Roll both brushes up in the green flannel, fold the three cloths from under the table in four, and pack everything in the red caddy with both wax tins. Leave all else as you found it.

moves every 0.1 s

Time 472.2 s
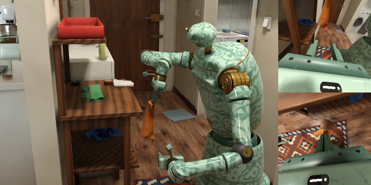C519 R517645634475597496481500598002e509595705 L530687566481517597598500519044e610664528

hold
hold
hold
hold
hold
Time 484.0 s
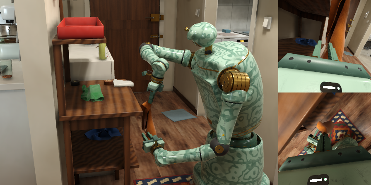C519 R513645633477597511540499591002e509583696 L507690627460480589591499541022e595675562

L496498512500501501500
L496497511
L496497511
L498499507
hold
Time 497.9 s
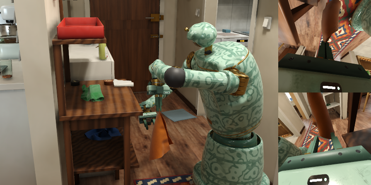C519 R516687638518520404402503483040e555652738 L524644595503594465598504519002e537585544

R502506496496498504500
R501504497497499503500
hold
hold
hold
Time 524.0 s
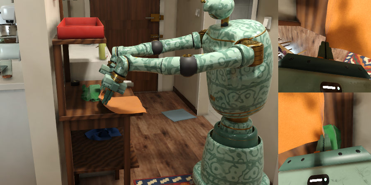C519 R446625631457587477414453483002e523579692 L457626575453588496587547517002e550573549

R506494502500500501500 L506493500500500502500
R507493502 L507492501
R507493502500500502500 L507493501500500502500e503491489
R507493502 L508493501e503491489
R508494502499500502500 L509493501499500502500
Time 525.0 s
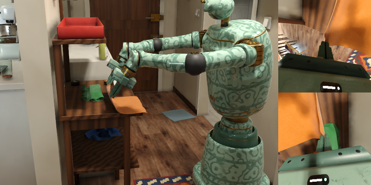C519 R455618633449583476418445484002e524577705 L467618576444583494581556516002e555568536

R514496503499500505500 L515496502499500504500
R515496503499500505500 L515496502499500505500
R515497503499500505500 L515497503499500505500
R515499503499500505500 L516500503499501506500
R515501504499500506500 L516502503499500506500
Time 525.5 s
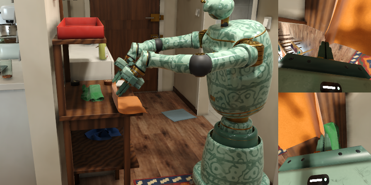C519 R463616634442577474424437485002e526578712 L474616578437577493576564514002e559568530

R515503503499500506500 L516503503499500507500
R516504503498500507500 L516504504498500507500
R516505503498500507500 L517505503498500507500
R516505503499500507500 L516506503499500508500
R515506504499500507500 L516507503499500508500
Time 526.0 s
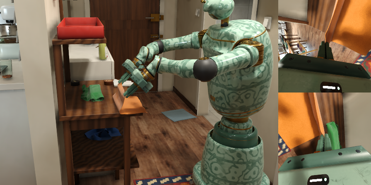C519 R471618636433569472432428486002e528582719 L483618579427568492567573513002e563572525

R515507503498500507500 L515508503498500507500
R514507503498500507500 L514508503498500507500
R513507503499500507500 L513509502499500507500
R512508503499500507500 L513510502499500507500
R512510503499500507500 L512511502499500507500e503509499
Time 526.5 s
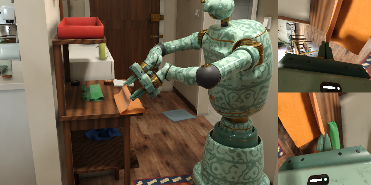C519 R478622637425559471442420488002e532588723 L490623581419558490557581511002e566578522

R512511502499500506500 L512511502498500506500
R511511502498500506500 L511511502498499506500
R510510502498501506500 L511511502499499506500
R510510503499501506500e506508503 L511510502499500506500
R510510502499500506500 L511510502499500505500
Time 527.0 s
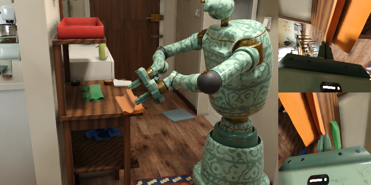C519 R483627638419550470451414490002e535594725 L495628582413549489548587509002e567584522

R510509502499500506500 L511509502499500505500
R509510502499500505500 L510509502499500505500
R508509502499500505500 L509508501499500505500
R508508502499500505500 L509508501499500504500
R507507502499500504500 L509507501499500504500
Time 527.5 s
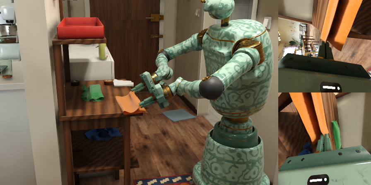C519 R488631639415542469459409492002e539599727 L500632583410542488541591508002e570589522

R507507501499500504500 L508506502499500504500
R506507501499501504500 L507506501499500504500
R505506501499501504500 L506505501
L504504501500499502500
hold
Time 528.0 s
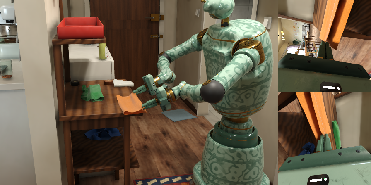C519 R490634639412537469463407493002e541602727 L503634583408537487536593507002e571594523

R501501500 L501501500500500500500
hold
hold
hold
R501503501 L503502500
R501504501 L506503501
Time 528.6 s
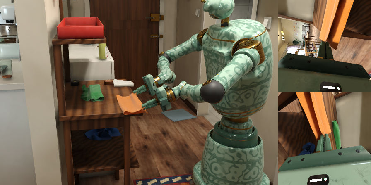C519 R490634639413537469463407493002e541603727 L503634583408537488537593507002e571594523

L506503501
hold
R501501500
hold
R501500500500500500510 L500500500500500500510
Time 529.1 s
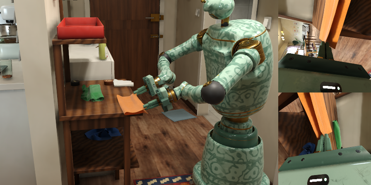C519 R490635639413537469463407493002e541603727 L505635584408537488537593507003e572595523

R501499500500500500507 L500499500500500500507
R501497500500500500504 L501497500500499500503
R501497500 L501496500
R501497501 L501496501
hold
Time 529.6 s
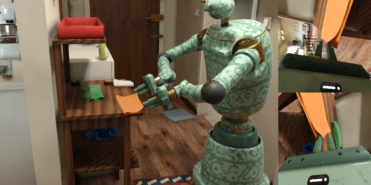C519 R491633640413537469463407493015e541603727 L505633584408538487537593508016e572594523

R500499500
hold
hold
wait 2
R506500501 L503500501e498498499
R511499502 L507499501500500501500e499499499
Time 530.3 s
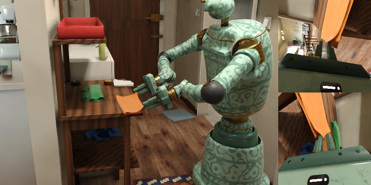C519 R491633640413537469463407493015e541603728 L505633584408538487537593508016e572594523

R515499503500500501500 L509499501
R515499504500500502503e504501504 L510500501499500501500
R515499504500500502500e504501504 L511500502
R514499503499500502500e504503503 L511499503500500501503
R513501504500501503500 L510500502500500501500
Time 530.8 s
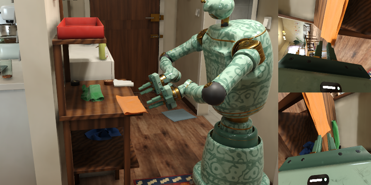C519 R499632641412535468465406493018e544604730 L510632585408536487535593507016e573596522

R511501506500503504505 L509500502500500502500
R509500511500504504500 L508500501
R507500516500505505503 L507501501499500502504
R505501522500505506500 L505502501499500503500
R503502526500505506504 L504502501499499504504
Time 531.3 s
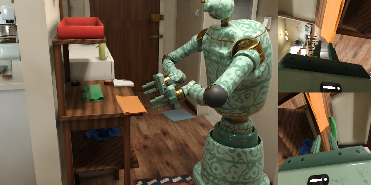C519 R503632646408529474472404495026e548608733 L514632585407533487533594506023e574599523

R502501527500505506500 L504503500499498505500
R500502526501505505500e509495514 L504504499498498506504
R499502525500504504500e507491515 L503505498498499506500
R498502523500502503503 L502505499499499505504
R498502522500501503500 L502505499499498505500
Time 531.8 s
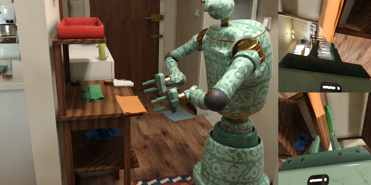C519 R503632660404520481480402496033e554605741 L515633585404524484524597504035e576603524

R498502522500500503500 L502505499498498505504
R498502522499500503500 L501506499498499505500
R497502522 L501505500499500506503
R497502521500500502500 L500506500499500506500
R497502520500500503504 L500506499499500505504
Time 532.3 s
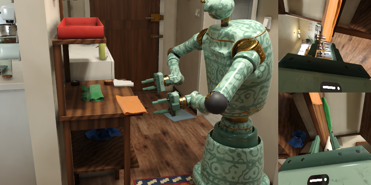C519 R502632672403515481485401497033e559598750 L516636585403513482513599502042e577607526

R497502520 L499505499499500505500
R497502519499500502500 L499506499499500504500
R497502518499500502500e506488509 L499506499499500504500
R498503517500500502500e505489508 L499505499499500504505
R497502516500500502500 L498505499500500504500
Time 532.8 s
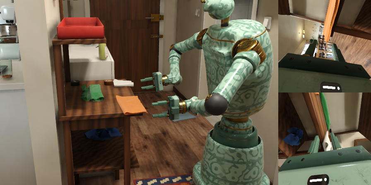C519 R500633682403512481489401498037e563593755 L515638584402505481505600500051e577609528

R498502515500500502503 L498505499500500504500
R498502513 L498504500499500503500
R498502511500500501500 L499504500499500502500
R499502507 L499503500
L500502499500500501500
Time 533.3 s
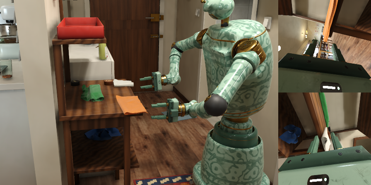C519 R499634688402509480491400498040e565590758 L514640584402500481500600500051e577610529

hold
hold
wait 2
L499501500e496497501
L497501500
L494500500
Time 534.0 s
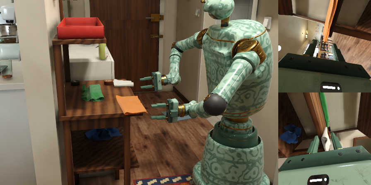C519 R499634689402509480491400498040e565590758 L513640584402499481500600500051e576609529

R500500500 L494500499
L494501499
L495501499500499500500
L495500499
L495501499
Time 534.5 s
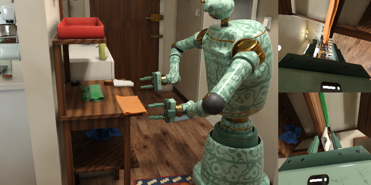C519 R499634689402509480491400498040e565590758 L510640583402500481500600500051e575609530

L494501499
L494501500
L494500499
L495500499
L495501499500500499500
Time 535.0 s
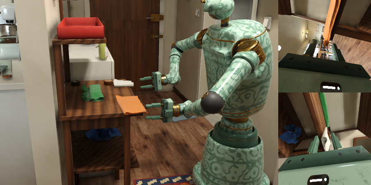C519 R499634689402509480491400498040e565590758 L507640583402499480499600500051e574608530

L495501499
L494501499
L494501499
L495501499
L495500499
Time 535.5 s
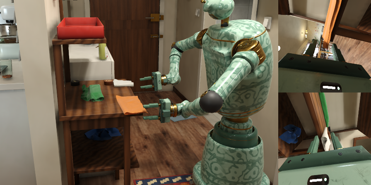C519 R499634689402509480491400498040e565590758 L504640582402500480500600500051e573607531

L495500499
L494501499e495495502
L495501499
L495501499
L495501499
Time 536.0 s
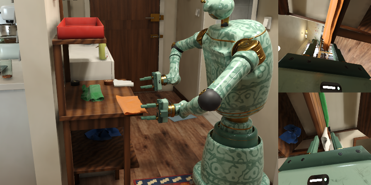C519 R499634689402509480491400498040e565590758 L501640582402500481500600500051e571605531

L494501499
L494500499
L494501499
L495501499
L495501499
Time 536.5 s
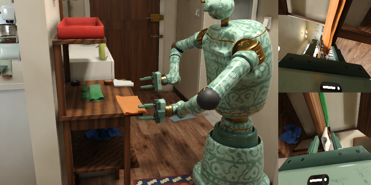C519 R499634689402509480491400498040e565590758 L498640581402500481500600500051e570604532

L495501499
L495501499
L495500499
L494500499
L494501499
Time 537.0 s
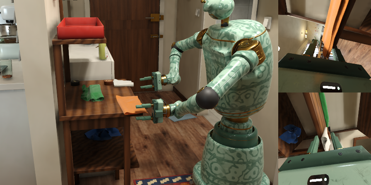C519 R499634689402509480491400498040e565590758 L495640581402500480500600500051e569603532

L494501499
L495501499
L495500499
L495501499e496495502
L495501499
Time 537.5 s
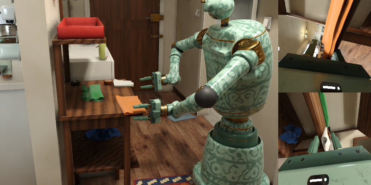C519 R499634689402509480491400498040e565590758 L492640580402500480500600500051e568602533

L495501499
L494501499
L494500498
hold
L500501500
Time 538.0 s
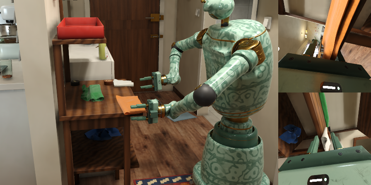C519 R499634689402509480491400498040e565590758 L489640579402500480500600500051e566601534

hold
hold
L500501500500500500476
L500501500500500500460
L500501500500500500463
hold
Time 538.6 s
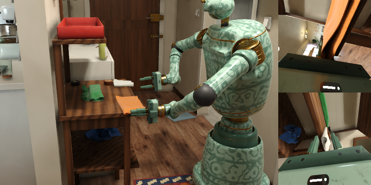C519 R499634689402509480491400498040e565590758 L489639579402500480500600500003e566601534

L501501500
hold
hold
L501497500497501500500
L501493500494501500500
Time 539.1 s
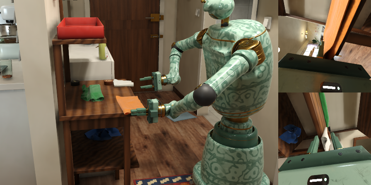C519 R499634689402509480491400498040e565590758 L489639580402500481501600497003e566601534

L500489500491500499500
L500489501490500499500
L500489501490500498500
L500490501489500498500e494489499
L500490502488500498500e493488500
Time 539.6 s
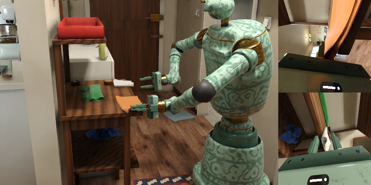C519 R499634688402509480491400498040e565590758 L489633580402500481504598479003e565596532

L500492504488500498500e494490502
L499492504487500498500e494491503
L499492505487500498500e494491504
L499493507486500497500e493492504
L499492508486500497500e493492505
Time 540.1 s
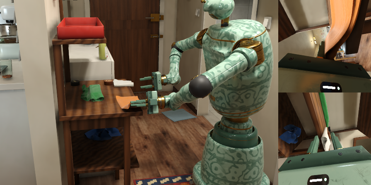C519 R499634689402509480491400498040e565590758 L488628583402500482508589456003e561592534

L499493508485499497500e492491506
L499492508485499498500
L498492509484500497500
L498492509484500497500
L498492509484500497500
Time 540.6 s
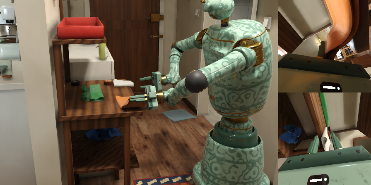C519 R499634689402509480491400498040e565590758 L487624587402499481513573433003e558587537

L499492510483500497500
L498491510482500497500e492487509
L498491510483500497500e491485511
L498491510483500497500
L498491511482500496500
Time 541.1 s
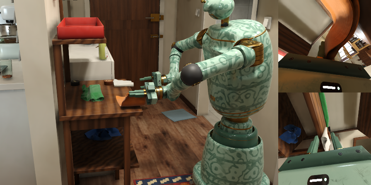C519 R499634689402509480491400498040e565590758 L486619592402499481516551415003e553581543

L498492512482500496500
L498493512482500496500
L497494512482500497500
L497495513481500497500e492488516
L497496513481500497500e492487518
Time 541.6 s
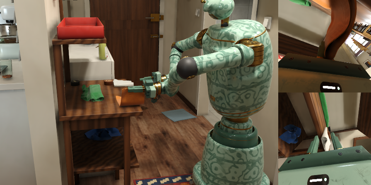C519 R499634688402509480491400498040e565590758 L485616598402499482518519403003e550576549

L498496513482499496500e494488517
L498496513482499496500e495489517
L498497514481500496500
L497499515481501496500
L497499515482500497500
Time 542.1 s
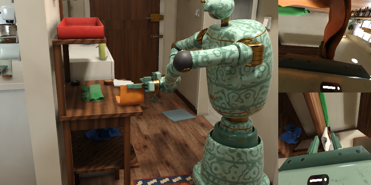C519 R499634689402509480491400498040e565590758 L483614606402500481518481404003e547571559

L497499514482500497500
L497500514482500496500
L497502515482500496500
L497503515482500497500e498501515
L497504515482500497500e499503514
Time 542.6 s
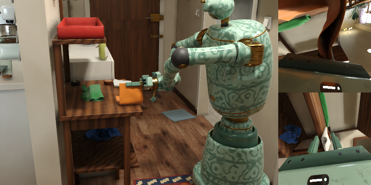C519 R499634689402509480491400498040e565590758 L481614614402499481517450415003e546569568

L497505514483500496500e500505513
L497504514483500496500e500506512
L497505514483500497500e500509510
L497507514483500497500e501510510
L497507514484500497500e501510510
